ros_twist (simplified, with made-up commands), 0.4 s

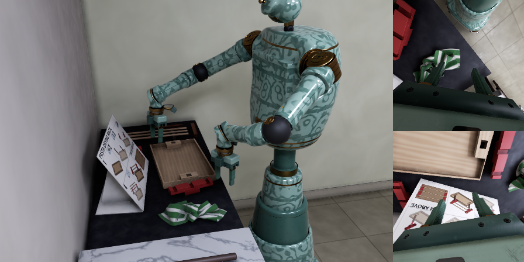R 520 -299 224, 9 2 -100, -22 97 0, 64. L 346 92 168, 0 0 -100, -40 91 0, 64. Base. Camera 924 1334 1002, -32 -85 -41, -93 36 -3

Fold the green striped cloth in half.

right_twist: {linear: {x: 0.007, y: 0.005, z: 0.004}, angular: {x: -0.01, y: -0.02, z: 0.03}}
right_gripper: {position: 0.064}
left_twist: {linear: {x: -0.017, y: -0.002, z: -0.005}, angular: {x: 0.00, y: 0.00, z: 0.02}}
left_gripper: {position: 0.064}
cmd_vel: {linear: {x: 0.000, y: 0.000}, angular: {z: 0.000}}
